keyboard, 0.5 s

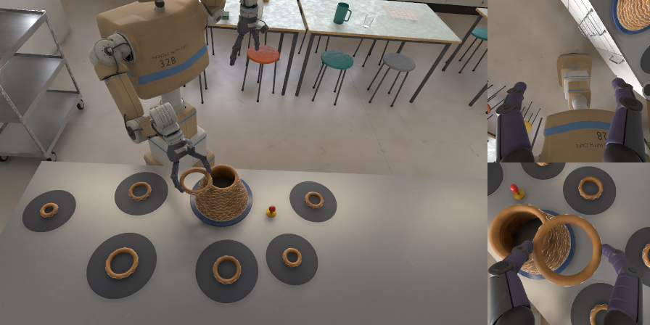R -106 806 578, 40 82 -40, -71 0 -71, 102, tips 0 -62 146, 0 57 147. L 50 582 1008, 1 100 -1, -63 0 -77, 126, tips 0 75 146, 0 -74 147. Base. Camera 994, 6 77 63, 100 -8 0

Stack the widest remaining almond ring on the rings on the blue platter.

R> d77 f1 w40 q6 x15
